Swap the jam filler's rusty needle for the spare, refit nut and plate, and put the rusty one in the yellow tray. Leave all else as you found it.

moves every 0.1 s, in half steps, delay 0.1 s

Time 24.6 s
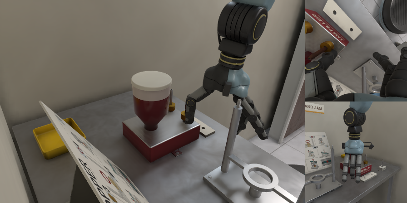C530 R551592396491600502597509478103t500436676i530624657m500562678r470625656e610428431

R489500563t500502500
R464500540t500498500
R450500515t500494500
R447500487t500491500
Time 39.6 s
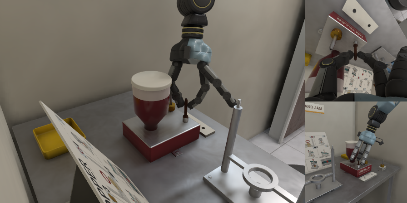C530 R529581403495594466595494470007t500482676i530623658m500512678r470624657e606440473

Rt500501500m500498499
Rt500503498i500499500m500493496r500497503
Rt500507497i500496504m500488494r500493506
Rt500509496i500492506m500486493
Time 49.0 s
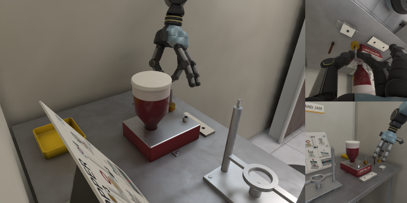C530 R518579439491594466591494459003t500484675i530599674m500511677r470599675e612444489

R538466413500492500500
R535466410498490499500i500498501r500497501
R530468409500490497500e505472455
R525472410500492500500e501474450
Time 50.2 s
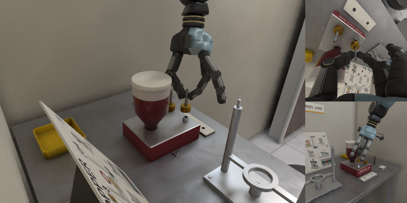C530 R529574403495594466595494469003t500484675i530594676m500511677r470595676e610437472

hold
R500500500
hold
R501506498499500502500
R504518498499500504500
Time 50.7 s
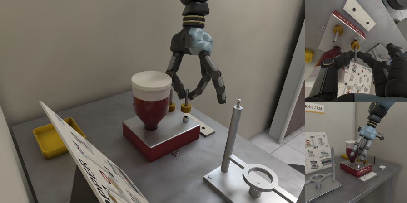C530 R529574403495594466595494469003t500484675i530594676m500511677r470595676e610437472

R504526498499500504500
R501524498
R500522500
R502518501
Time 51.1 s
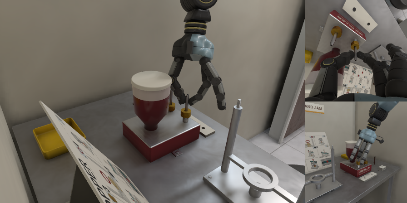C530 R529580403493593465595495470003t500484675i530594676m500511677r470595676e608439473

R502512501
hold
hold
Rm500487495
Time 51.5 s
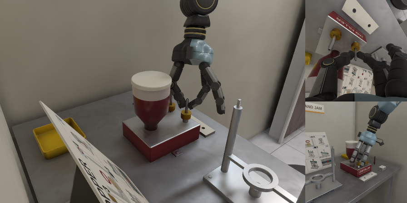C530 R530582403493593465595496469003t500484675i530594676m500511677r470595676e607440473

R500500500t500504499m500494498
R500502500t500499500m500499500
Rm500501500
Rt500499500
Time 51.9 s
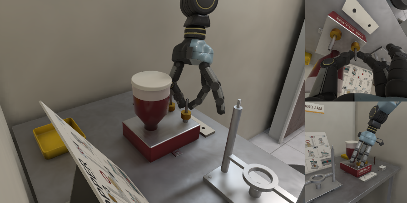C530 R529582403493593465595496469006t500482675i530594676m500512678r470595676e607440473

Rt500499500m500501500
Rt500498500i500502499m500502500r500502499
Rt500494500i500506498m500507500r500505497
Rt500491500i500515492m500511500r500516491
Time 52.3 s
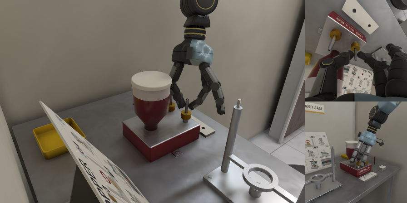C530 R529582403493593465595496469011t500480676i530597675m500515678r470597675e607440473

Rt500488500i500517491m500513500r500520488
Rt500492500i500516490r500519488
Rt500496500i500514490r500514490
R502500497502500501500i500511491r500509493
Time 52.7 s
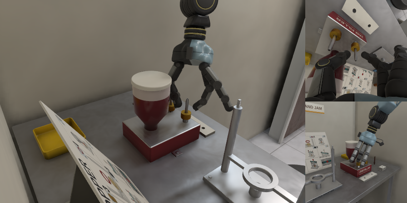C530 R529582403493593465595496469033t500470676i530616664m500527678r470618662e607440473

R507504488504500501500t500497500i500508493m500504500r500506495
R514508478510498500500t500493500i500505496m500507500
R518510471516498500500t500490500m500510500
R519510466518498499500t500488500m500511500
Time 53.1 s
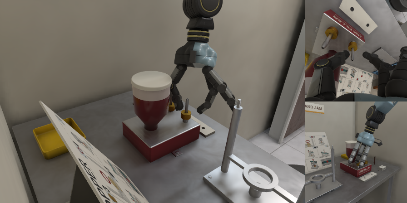C530 R533584398493596473595498470048t500463676i530625657m500535678r470624657e607437464

R520512465522496502500t500488500m500512500e495480415
R517518468524496501500t500488500m500512500e493486415
R514522473524498501500t500488500m500512500e488492415
R509524479523498503500t500487500m500512500e490494416
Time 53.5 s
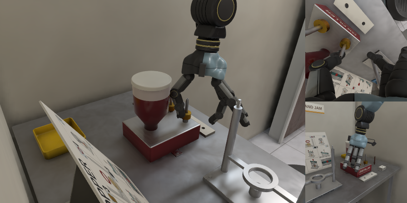C530 R536588392493599489596504473075t500450676i530624657m500549678r470624657e605434447

R507524488519498502500t500487500m500512500e494498424
R505520497514498501500t500487500m500512500e498500438
R504510508512498501500t500490500e502496461
R506502518510498500500
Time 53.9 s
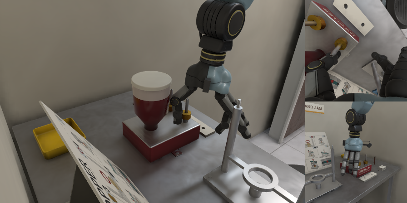C530 R537592392492600498596508475100t500438676i530624657m500561678r470624657e604433434

R508502516507500501500
R508502516504500501500
R511500529m500501500
R515500542
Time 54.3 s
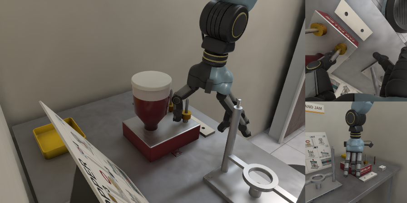C530 R539592396491600502597509476105t500434676i530624657m500562678r470624657e606432434

R525500545
R536500536t500503500
R550500514t500505501
R550500491t500506501
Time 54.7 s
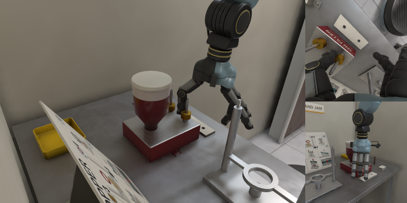C530 R545592404491600502596509475109t500431675i530624657m500563678r470624657e610429437

R538500464t500507501
R518500448t500507500
R487500442t500504500
R462502455
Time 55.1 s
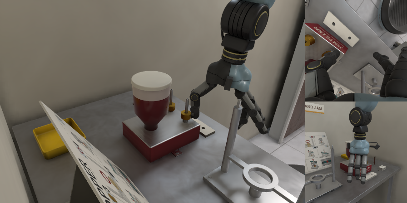C530 R550592395491600502596509474099t500441676i530624657m500563678r470624657e611428431

R449502488t500497500
R449502513t500493500
R462502539t500488500
R483502558t500486499
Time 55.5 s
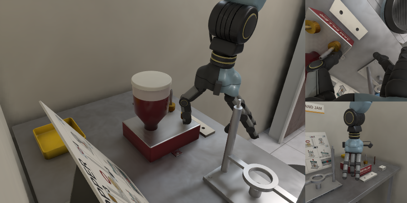C530 R540592394491600502597509478099t500441677i530624657m500563678r470624657e606432433

R512502565t500489499
R535500546t500498499
R549500513t500501500
R548500487t500502500
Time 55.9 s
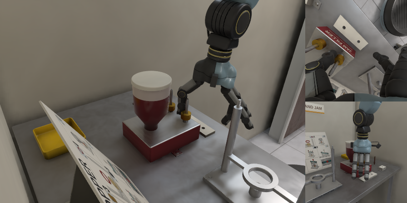C530 R546592404491600502597509476111t500429675i530624657m500563678r470624657e609429437

R536500464t500504501
R516500447t500506501
R486500440t500504501
R458502450t500501500
